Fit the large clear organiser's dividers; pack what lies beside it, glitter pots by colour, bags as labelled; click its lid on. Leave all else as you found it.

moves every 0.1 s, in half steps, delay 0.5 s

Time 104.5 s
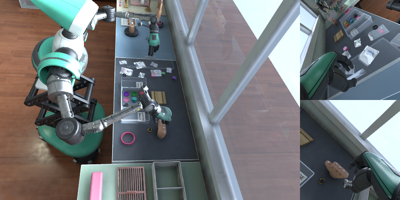C552 R545728391499600501597500526020t515522624i515571625m506543574r490540566l478539560e447703354 L535751552501600501492499600027t515474624i523432625m506432625r490460566l478461560e456712594

hold
hold
L500500500t500496500i500504500m500504500
L500510500
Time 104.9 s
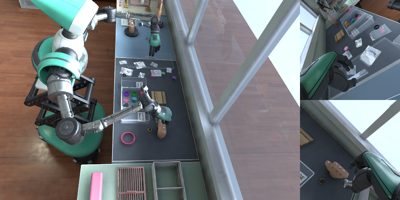C552 R545728391499600501597500526020t515522624i515571625m506543574r490540566l478539560e447703354 L537751551501600501492499600027t515474624i523432625m506432625r490460566l478461560e458712593

L500546500t500496500i500505500m500504500
L498578500t500496500i500505500m500505500
L498560500i500505500
L500522500t500497500i500505500m500505500
Lt500496500i500505500m500505500
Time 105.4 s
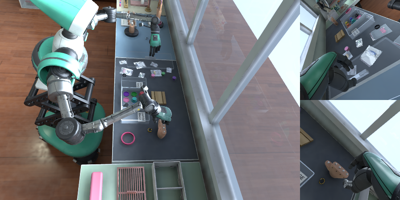C552 R545728391499600501597500526020t515522624i515571625m506543574r490540566l478539560e447703354 L537751551501600501492499600024t515473624i523434625m506434625r490460566l478461560e458712592

Lt500496500i500505500m500505500
Lt500496500i500501500m500501500
Lt500496499i500502499m500502499l501499499
Lt501490496i499505497m500504497r500500498l501499498
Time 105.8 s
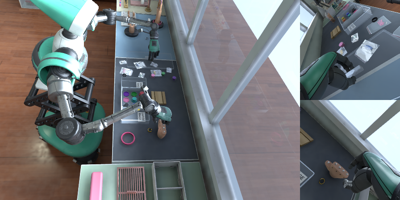C552 R545728391499600501597500526020t515522624i515571625m506543574r490540566l478539560e447703354 L537762551501600501492499600014t515468624i524440625m506439625r490460566l478461560e457716592

L500496500t502484494i498509497m499508496r500500497l501500497
L500478500l501500497
L500456500r500500497
L500432500r500500497l500500497
L500420500i499508497
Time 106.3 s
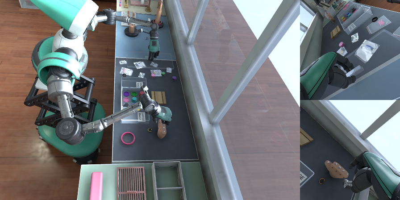C552 R545728391499600501597500526020t515522624i515571625m506543574r490540566l478539560e447703354 L537762551501600501492499600009t515466625i524442626m506442626r490460566l479461560e457716592

L500444500r500500497l500500498
L498478500r500500497l500499498
hold
L500498500
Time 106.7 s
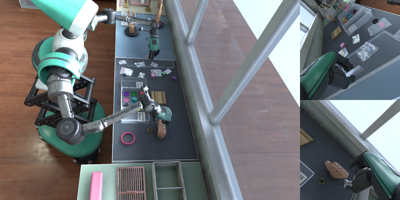C552 R545728391499600501597500526020t515522624i515571625m506543574r490540566l478539560e447703354 L537758551501600501492499600007t515465624i523443626m506443625r490460563l479461557e458715592

Lr499499498l500499498
hold
hold
Lr500498499l500499499
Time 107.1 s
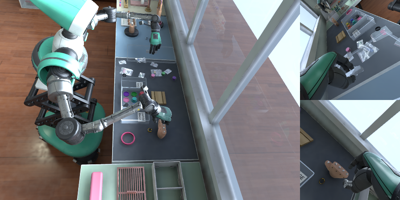C552 R545728391499600501597500526020t515522624i515571625m506543574r490540566l478539560e447703354 L537747551501600501492499600007t515465624i524443625m506443625r491460559l479460554e458712592

hold
hold
hold
hold
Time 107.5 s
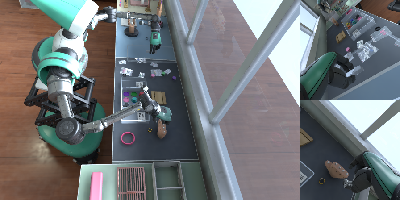C552 R545728391499600501597500526020t515522624i515571625m506543574r490540566l478539560e447703354 L537747551501600501492499600007t515465624i524443625m506443625r490459557l478459552e459712592

hold
hold
hold
hold
hold
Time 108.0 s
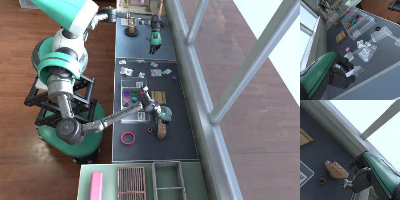C552 R545728391499600501597500526020t515522624i515571625m506543574r490540566l478539560e447703354 L537747551501600501492499600007t515465624i524443625m506443625r490458556l478458551e459712592

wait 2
Rt500498501i500503501m500501502
Rt500491502i501512502m499502514
Rt500479501i503522501m498517537
Rt501473499i506528498m498545547
Rt501474497i505520498m500554536
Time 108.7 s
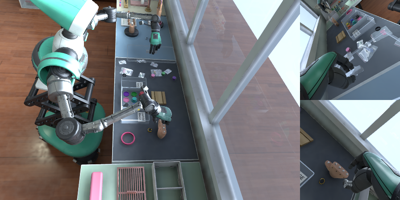C552 R545728391499600501597500526020t515522624i515571625m506543574r490540566l478539560e447703354 L537747551501600501492499600007t515465624i524443625m506443625r490458556l478458551e459712592

Ri506511498m502546516
Ri504505499m502525502
Ri502503499m501512499
Rm500505500
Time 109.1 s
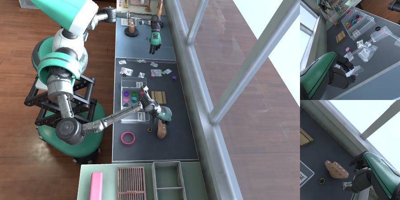C552 R545728391499600501597500526044t515509626i517588627m505549599r490540566l478539560e447703354 L537747551501600501492499600007t515465624i524443625m506443625r490458556l478458551e459712592

Rm500502500 Li498509496
R497496506502498498500t500510501i500492501m500493500 L500492500496502500500t503477491i497513495m500510495
R494492519505494493500i500486501m500488500 L500480502490502499500t504470486i497516493m499514493e498492504
R489486537511490491500t499509501i500492501m500488500 L498464502480500498500t504469486i497516493
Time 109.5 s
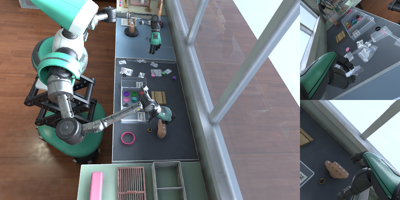C552 R545728391499600501597500526096t515488623i524604625m506603626r490540566l478539560e447703354 L537747551501600501492499600007t515465624i524443625m506443625r490458556l478458551e459712592

R485480556519484486500t499507500i500495500m500495500 L496450502472500499500t504469485i496517492m499515492
R484474566525480484500t500503500i500499500m501500500 L498444502466500497500
R483476570527480483500t500507501i500495500m500498500r500500499l501500499 L498448500462500498500
R483476570526480481500t500501500i500499500m500498500r500499500l501500500e477492492 L498456498462498498500
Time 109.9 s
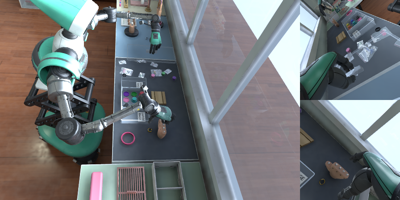C552 R545727392501600502596499527094t516493624i523601625m506603625r490540566l478539560e446703354 L537747551501600499493501600007t515465624i523444625m506443625r490458556l478458551e459712592

R483476570526478481500i500499500m500497500 L498460496462498498500
R483474570526478481500r500500501 L498464496461498496500
R483476572527480483500m500499500 L495466494461500496500
R485476572524480482500 L497466492462500498500
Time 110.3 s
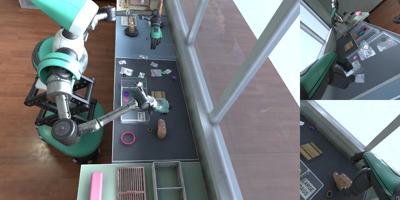C552 R542723405510598516592484537078t515501624i523593625m507595625r490540566l478539560e443703352 L537736550503597477493523597006t514464623i521443625m506443625r490458556l478458551e457711593

R485476572524480482500 L497468490462500498500
R483476572526478481500 L497468490462498498500
R484476570526478481500 L495468492462498498500e493536491
R485476572526480481500 L495468492461498496500e496550482
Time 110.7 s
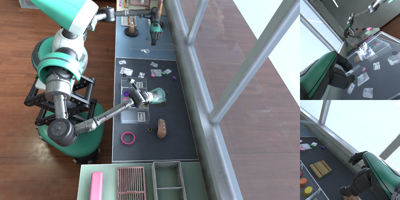C552 R539717423520590539580462546075t515502624i523592625m507592625r490540566l479539560e439703351 L537727548506585448493553585006t515464623i521443625m506443625r490458556l478458551e455714594

R485476572527480483500 L497470490461498496500t503470486m499514493e500556474
R485476572525480484500 L497470490462500498500e501558468
R487478572524480482500 L495470490462500498500e503560464
R487478572526478481500 L495472488462500498500e502560460
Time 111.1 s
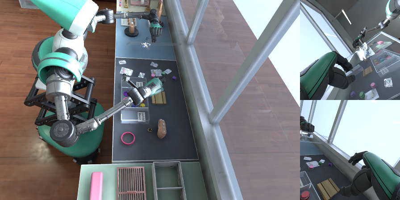C552 R536712437524580555568445549075t515502624i523592625m506592625r490540566l479539560e441705352 L536720546507569428494572569006t515464623i521443625m506443625r490458556l478458551e454717593

R487478572526478481500 L497470488464498497500e504554455
R485476574524480482500 L497474490468498497500e504546457
R485476574524480482500 L497480492474500496500e503534466
R487478574524480482500 L497488494484500498500e504524474
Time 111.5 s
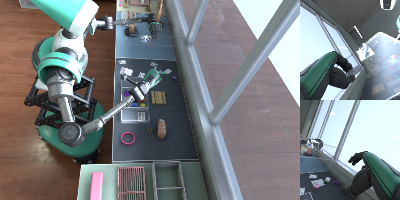C552 R533707453524565572552429547075t515502624i523592625m506592625r490540566l479539560e446714356 L536713543509546412495589546006t514464624i520443625m504444625r490458556l478458551e453728588

R487478574526478481500 L500492496492500499500e504514482
R487476574526478481500 Le503508490
R487478576524480482500 Lt502470486i500518492m502514493
R487478576524480482500e529534598
